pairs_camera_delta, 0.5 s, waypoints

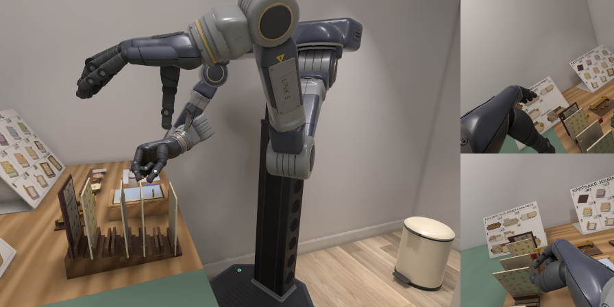R -206 56 622, -3 75 -66, -99 -12 -8, 2, tips 15 34 124, 16 59 126, 6 44 74, -10 40 66, -22 39 60. L -152 -73 398, -48 79 38, 87 40 27, 96, tips 15 12 123, 21 -106 124, 4 -106 125, -13 -107 122, -28 -104 102. Base. Camera 371, 2 -97 -25

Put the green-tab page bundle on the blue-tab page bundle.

R: position x=-2 y=+22 z=-20 grip=+1 thumb thumb_x=+0 thumb_y=+0 thumb_z=+0 index index_x=+0 index_y=+0 index_z=+0 middle middle_x=+0 middle_y=+0 middle_z=+0 little little_x=+0 little_y=+0 little_z=+0 | L: position x=+0 y=+0 z=+0 rotation rx=+0.0 ry=+0.0 rz=+0.0 | base forward=+0 left=+0 turn_left=+0.0
